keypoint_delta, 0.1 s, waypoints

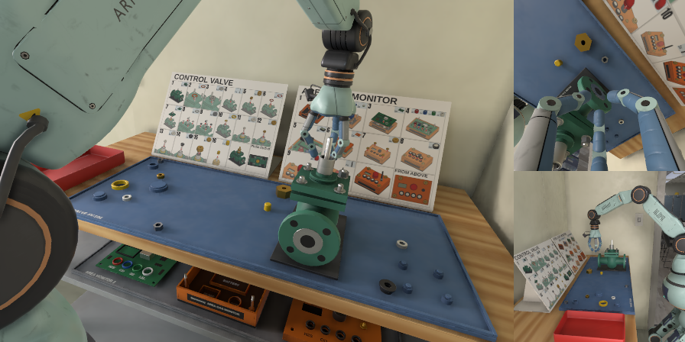R 171 220 615, -1 100 -1, 100 1 -7, 29, tips 0 -23 147, 19 11 146, -19 11 147. Base. Camera 1238, 3 41 91, 100 -6 0

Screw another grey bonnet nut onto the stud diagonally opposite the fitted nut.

R492577544507500488496500516t500500500i500500500m500500500 B500500500
